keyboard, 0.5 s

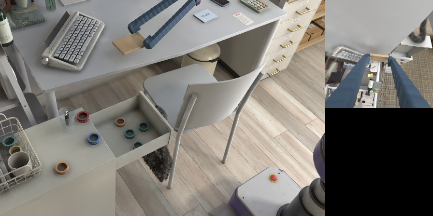R 5 839 1140, -71 47 -52, 59 -1 -81, 89. Camera 918, 8 75 66, 99 -11 0

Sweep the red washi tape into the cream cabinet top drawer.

> a9 r34 s56 i15 q22 l13 x9
